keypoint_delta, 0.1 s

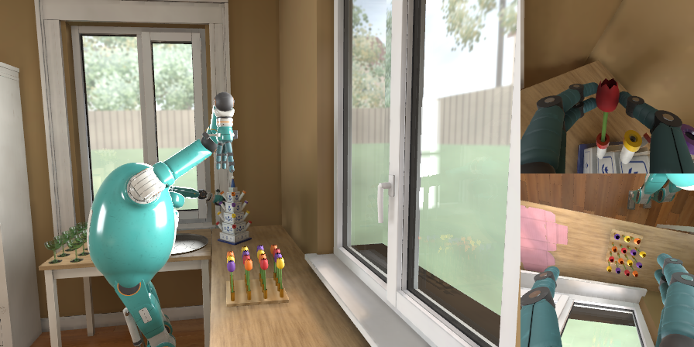R -128 99 1244, 0 100 0, -36 0 93, 126, tips 0 -75 146, 12 74 147, -12 74 147. L -203 449 2323, 83 38 40, 55 -53 -64, 25, tips 0 22 145, 12 -19 146, -12 -20 146. Base. Camera 656, 0 10 99, 100 2 0

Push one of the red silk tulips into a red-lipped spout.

R500500500 L500504498492510509508494490t500485494i500512496m500511496 B500500500
